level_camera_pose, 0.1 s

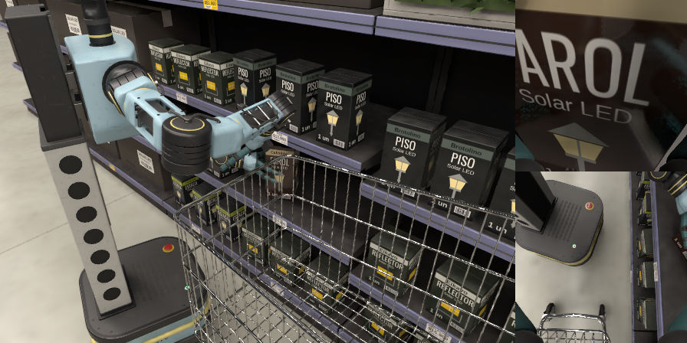R -62 538 993, -46 77 44, 69 0 72, 112, tips 19 -94 113, 19 94 113, -19 94 113, -19 -94 113. L 54 779 1321, 98 18 -1, -1 0 -100, 112, tips 19 89 117, 19 -92 115, -19 -89 117, -19 89 117. Camera 906, -2 52 85, 100 3 0
R484634498454577544569500572112t500500500i500500500m500500500r500500500 L513695580598518499499500400112t500500500i500500500m500500500r500500500

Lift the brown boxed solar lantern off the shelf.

L512695577598519499499500400112t500503498i500500501m500498498r500502498
